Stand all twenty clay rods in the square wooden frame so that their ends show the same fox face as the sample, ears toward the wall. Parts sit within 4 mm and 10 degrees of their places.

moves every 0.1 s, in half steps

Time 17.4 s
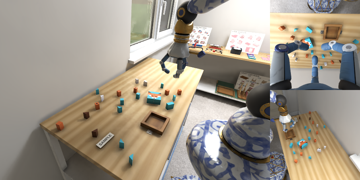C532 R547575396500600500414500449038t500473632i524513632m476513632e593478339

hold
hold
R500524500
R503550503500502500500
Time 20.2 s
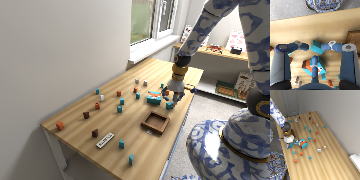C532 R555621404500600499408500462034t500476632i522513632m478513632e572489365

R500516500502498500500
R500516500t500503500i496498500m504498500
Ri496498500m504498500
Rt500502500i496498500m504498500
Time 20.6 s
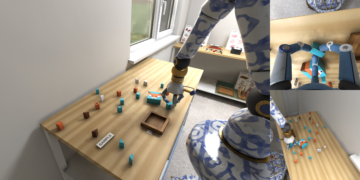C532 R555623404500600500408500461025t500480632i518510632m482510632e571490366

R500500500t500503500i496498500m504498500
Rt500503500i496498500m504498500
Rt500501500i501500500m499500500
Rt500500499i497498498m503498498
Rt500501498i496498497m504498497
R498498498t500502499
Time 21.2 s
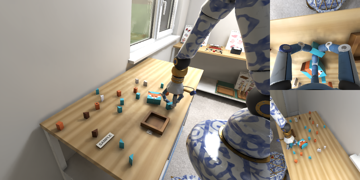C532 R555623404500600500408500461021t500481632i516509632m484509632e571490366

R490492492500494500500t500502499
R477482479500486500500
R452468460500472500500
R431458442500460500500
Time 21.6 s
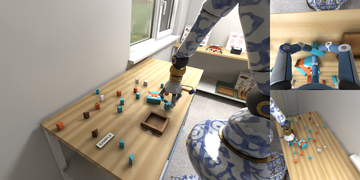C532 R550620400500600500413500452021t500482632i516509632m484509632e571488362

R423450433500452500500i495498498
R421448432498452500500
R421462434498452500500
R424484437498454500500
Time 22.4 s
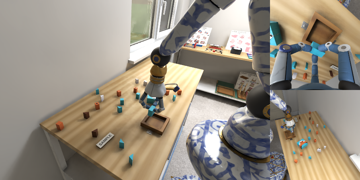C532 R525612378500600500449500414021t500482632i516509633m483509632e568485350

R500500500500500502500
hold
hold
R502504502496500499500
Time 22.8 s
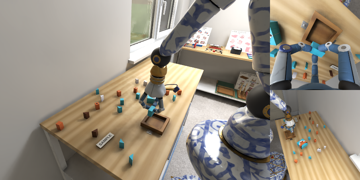C532 R525612378500600500449500414021t500482632i516509633m483509632e568485350

R504508501494498499500
R502514502
R500518500498500500500
R500526500
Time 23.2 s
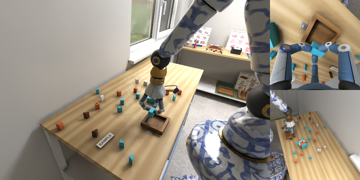C532 R526615378500600497450497414021t500482632i516509633m483509632e566487353

R500534500
R498534500
R498528502
R498516502
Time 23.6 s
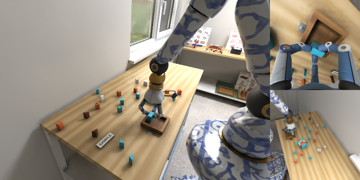C532 R525621379500600497450497414021t500482632i516509633m483509632e562490356

R497506503500500500500
Rt500501500i495499497m505499498
hold
R500498500
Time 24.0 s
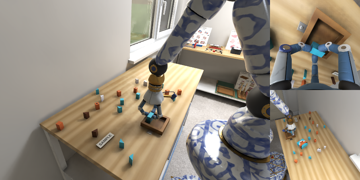C532 R525622379500600496450497414021t500482632i516509633m483509632e561491357

hold
Ri496499498m504499499
R500500500t500501500i499500500m501500500
Rt500499500i501500500m499500500
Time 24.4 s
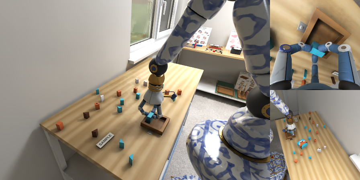C532 R525622379500600497450497414021t500482632i516509633m483509633e561490357

Rt500498500i501501500m499501500
Rt500497500i502501500m498501500
R500492500t500497500i502501500m497502500
R500484500i502501500e505492485
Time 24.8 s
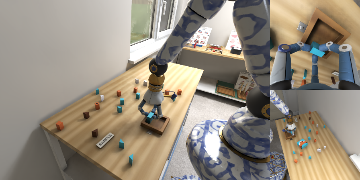C532 R525622379500600496450497414026t500479633i518510633m481510633e561490356

R500482500i502501500e505492485
R496484499t500499500e506494488
R486478493502506500500e505494487
R470470484502514500500e501492479
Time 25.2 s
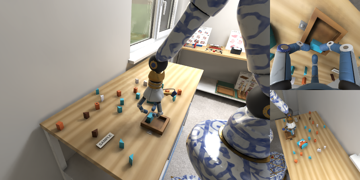C532 R524618378500600497448498414029t500477633i520511633m480511633e563489353

R440462473500526498500e489496470
R413460462500536498500
R397472454500542500500
R397490452500542500500
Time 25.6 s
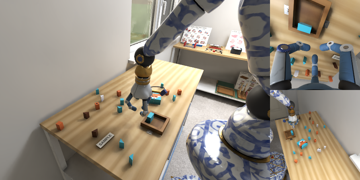C532 R508610371501600498430499429030t500477633i520511633m480511633e558489347

R400500455500544500500
R397502454502544500500
R397506454502544502500
R397512454500542502500
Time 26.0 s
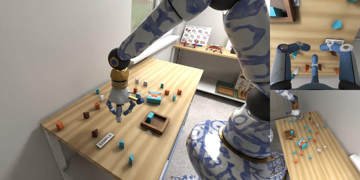C532 R486611361501600499411501454030t500477633i520511633m480511633e545497341

R397526454500544502500
R404540456500542502500
R427540467500532502500
R455532482500518502500
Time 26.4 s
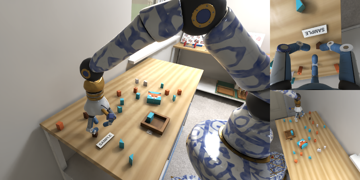C532 R467617352502600499402501481030t500477633i520511633m480511633e532510335

R478518493500508502500
hold
hold
hold
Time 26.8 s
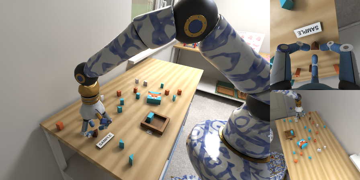C532 R464620351501600499401501485030t500477633i520511633m480511633e530513335

hold
R500506500500498502500t500503500i497498500m503499500
R500512500500494502500t500505500i495497500m505498500
R500510500t500505500
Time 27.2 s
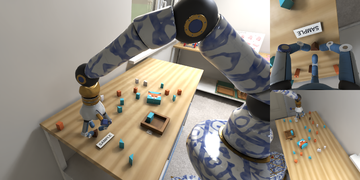C532 R464621351500600499401500483025t500480633i518510633m482511633e530513335

R500504500t500504500i495497499m505497499
Rt500503500i495497499m505497499
Rt500503500i495498500m505497500
Rt500504500i496498500m504498500
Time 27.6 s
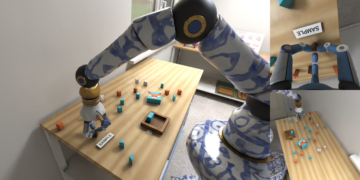C532 R464622351500600499402500482014t500484633i512507632m487507632e530513335

Rt500504500i496498500m504498500
Rt500504500i496497500m504497500
Rt500505500i496497500m504497500
Rt500500499i499500499m501499499
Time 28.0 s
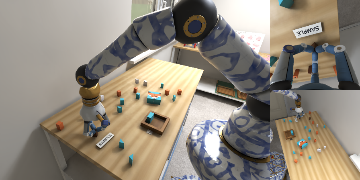C532 R464621351500600499402500482007t500488633i509505634m490506634e530513335

Rt500501499i498500498m502499498
hold
R504498501
R517492504500504500500
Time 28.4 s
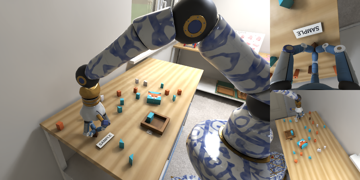C532 R464622351500600499402500482007t500488633i509505633m490506633e530513335

R535484510500508500500
R571468523500516500500
R602456532500522500500
R619448537500526500500
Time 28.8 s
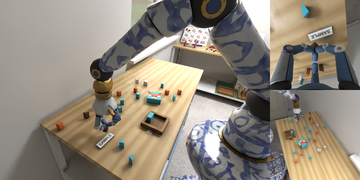C532 R478616355499600500400499493007t500488633i509505633m490506633e539502336

R621446536500528498500
R619458537500528498500e580440498
R619476537500528498500
R617494535499526496500
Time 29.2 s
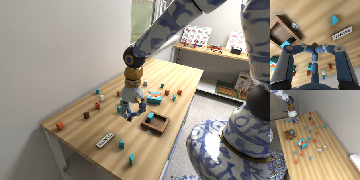C532 R502607363498600500401498512007t500488633i509505633m490506633e556489336

R615504536499526496500
R588512527502520498500
R555514516502512498500
R527512508
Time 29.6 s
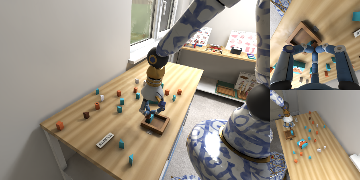C532 R521609369499600500404499526007t500488633i509505633m490506633e565485338

R509504504500502498500
hold
hold
R496502501502500498500
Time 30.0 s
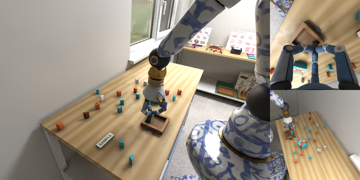C532 R522610369500600500404500527007t500488633i509505633m490506633e565485338

R494506501503500495500
R496512499501500496500
R500518498
R502528500
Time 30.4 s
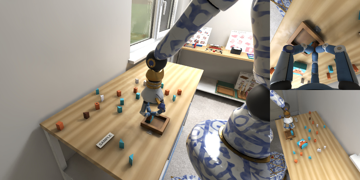C532 R521612369502600501404502527007t500488633i509505633m490506633e561486338

R500534500
R497534503
R494528501
R494516499
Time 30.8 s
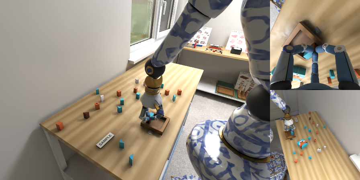C532 R521619369502600501404502527007t500488633i509505633m490506633e556489340

R494504501
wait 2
R500500500
hold
Rt500500499i499500499
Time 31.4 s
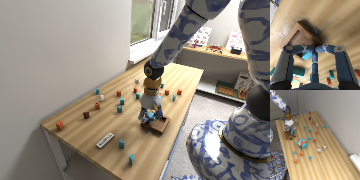C532 R520620369502600501404502527007t500488633i509505633m490506633e555490340

R500500500t500500499m501500500
R500502498500500502500t500499500i501500500m499500500
Rt500499500i501501500m499501500
Rt500498501i502501500m498501500
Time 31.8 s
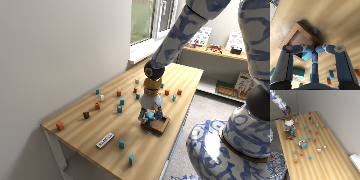C532 R520620369501600501404501527008t500487632i510505633m490506633e555490341

R500492500t500494500i506504500m495503500
R502484502t500494500i507504500m494504500
R511476512500504500500
R523470528500512500500
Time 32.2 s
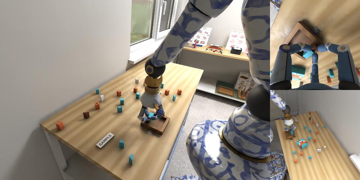C532 R521617370501600501404501528021t500481633i516509633m484509633e558488340

R545462555500522500500m499500499
R565460578500532500500
R574474590500536500500
R576490589500536500500
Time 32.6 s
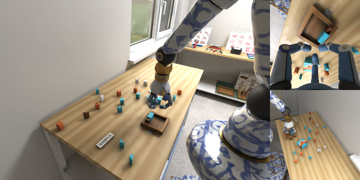C532 R533610384500600500412500547022t500481633i517510633m484509632e566485344

R576500589500538500500
R576502591500538500500
R574506592500536500500e494516544
R576514589500536500500
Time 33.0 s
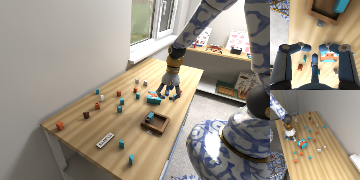C532 R548611403500600499428500569023t500481633i517510633m484509632e567487353

R576528589502536500500
R573540586502536500500
R554538566502528500500
R534530540502516500500
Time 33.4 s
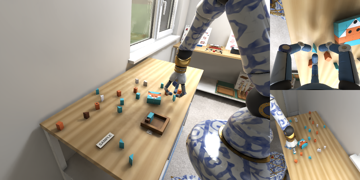C532 R562618420500600499446500584023t500481633i517510633m484509632e565493367

R516516517502508500500
hold
hold
R498500500
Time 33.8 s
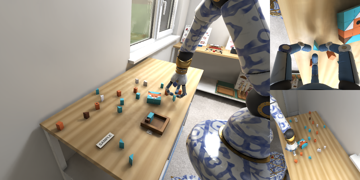C532 R564620422500600500450500586023t500481633i517510633m484509632e565495370

R498502500500498500500t500503500i497499500m502499500
R498506502500496500500t500505500i495497500m504498500
R500510502500494498500t500505500
Rt500504500i495497500m504498500
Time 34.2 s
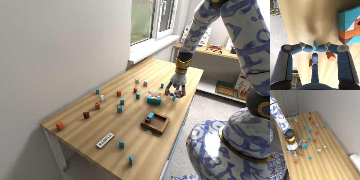C532 R564621423500600500447500585015t500485633i513508633m486508632e564496371

R500502500500498500500t500504500i495497500m504498500
R500500500t500504500i495497500m504498500
Rt500504500i495497499m504498500
Rt500502500i497498499m502499500
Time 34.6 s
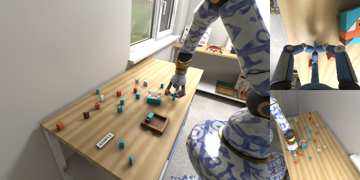C532 R564621423500600500447500585007t500488633i509505634m489506633e564496371

Rt500501499i498499498m501499499
hold
hold
hold
R500498498500498500500
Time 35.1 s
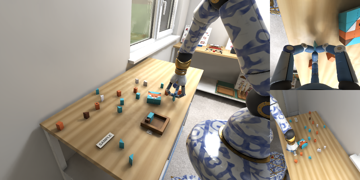C532 R564621423500600500447500584007t500488633i509505633m489506633e564496371

R491492490500490500500
R479484478500478500500
R459470456500456500500
R443456437500438500500
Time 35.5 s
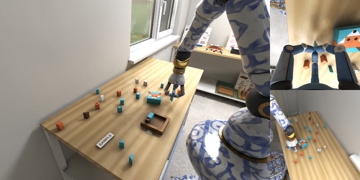C532 R558617416500600500429500570007t500488633i509505633m489506633e565493366

R435448429500428500500
R433448429500426500500
R433460429500426500500
R432474427498428498500
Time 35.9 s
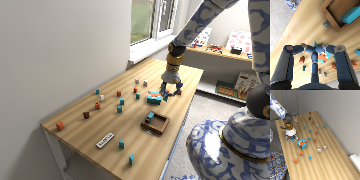C532 R544607401500600501403500524007t500488633i509505633m489506633e570485353

R434488427498428498500
R433496429498426500500
R433500429498426500500
R433502429500428500500
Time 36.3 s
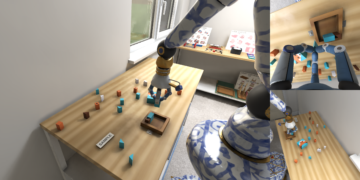C532 R530607386501600500404501471007t500488633i509505633m489506633e570484348

R433504429500428502500
R437508430498430502500
R453512447498446500500e475508489
R470514468498468500500
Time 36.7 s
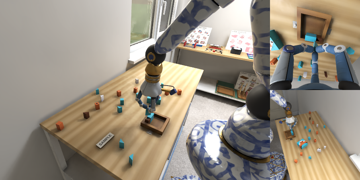C532 R519609374500600500426500433007t500488633i509505633m489506633e566485345

R486510485498486500500
Rm502500498
R500500500500500502500
hold
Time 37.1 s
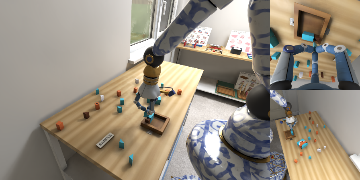C532 R518610372500600500429500430007t500488633i510506633m489506632e564486345

hold
R500502502493500495500
R500506502486498491500
R500514502488498491500
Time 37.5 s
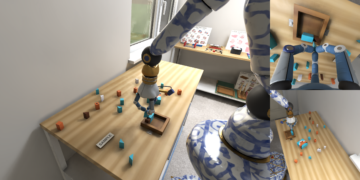C532 R518611372504600494429498429007t500488633i510506633m490506632e563487347

R502518502
R508520498
R514520499
R510522500
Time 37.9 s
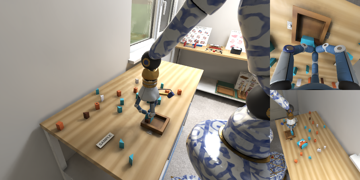C532 R520615372505600493429498429007t500488633i510506633m490506632e560489349

R504524499
R498522500
R498516500
hold
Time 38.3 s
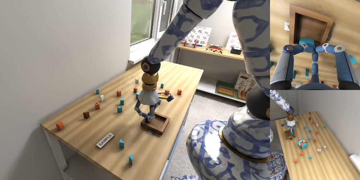C532 R520619372505600493429499429007t500488633i510506633m489506632e557491351

hold
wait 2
R500500500m501500500
R500502500498502502500t500500499i499500500
Rt500499500i501500500m499500500
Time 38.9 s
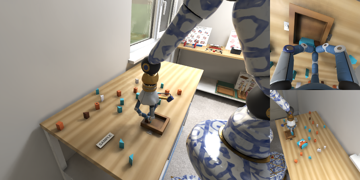C532 R520619372504600493429498430007t500488633i510506633m489506632e557491351

R500500502500500500500t500498500i501501500m499501500
R500494500t500497501i502501500m498501500
R496488501t500493500i507504500m494504500
R484478502500506500500m495503500
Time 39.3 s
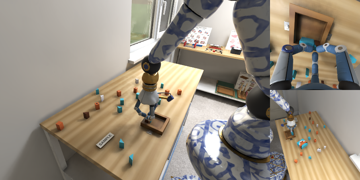C532 R519618372504600493429498430013t500485633i512507633m487508632e558490351

R464470502502516500500
R427464504502528500500
R395464507504540499500i501501499
R379476511504546499500
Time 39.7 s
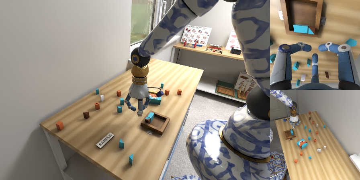C532 R505611374504600494417500445022t500481633i517510633m484510632e554492348

R379492509504548501500
R377500509504548501500
R377502509504546501500
R375506510505548503500
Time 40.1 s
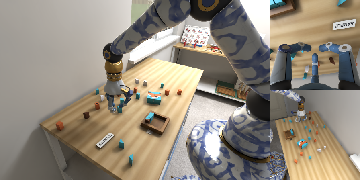C532 R479610375503600496403502476023t500481633i517510632m484510632e539504347

R377516511505548503500
R379530511505548505500
R382542512505546505500
R410542508503534503500
